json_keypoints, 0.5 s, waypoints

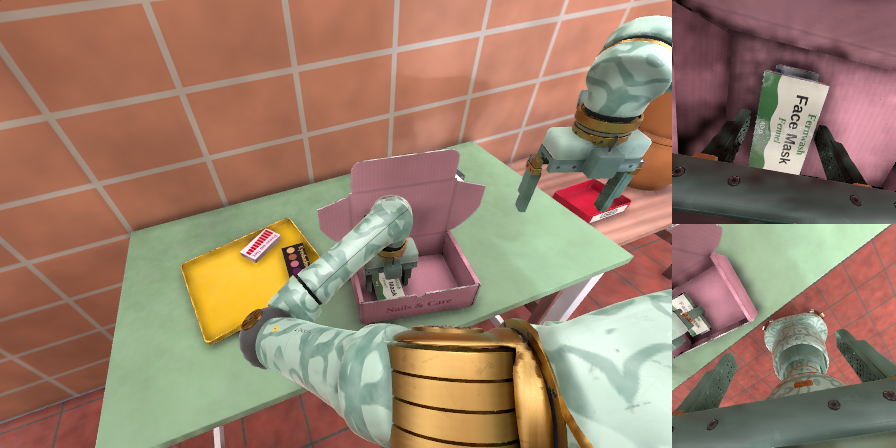R 412 4 1065, 0 0 -100, 0 -100 0, 110. L 440 270 809, 5 0 -100, 21 -98 1, 72. Base. Camera -11 309 1420, 72 10 -68, 8 -99 -7
{"right": {"points": [412.0, 3.7, 1185.4, 411.8, 68.8, 1065.4, 411.7, -61.2, 1065.4]}, "left": {"points": [433.7, 270.5, 928.5, 449.0, 225.3, 809.2, 430.1, 315.3, 808.2]}, "base": [0.0, 0.0, 0.000]}

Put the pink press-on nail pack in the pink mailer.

{"right": {"points": [412.0, 3.5, 1185.3, 411.9, 68.6, 1065.3, 411.8, -61.4, 1065.2]}, "left": {"points": [434.8, 270.5, 947.4, 450.0, 225.5, 828.0, 431.0, 315.5, 827.1]}}
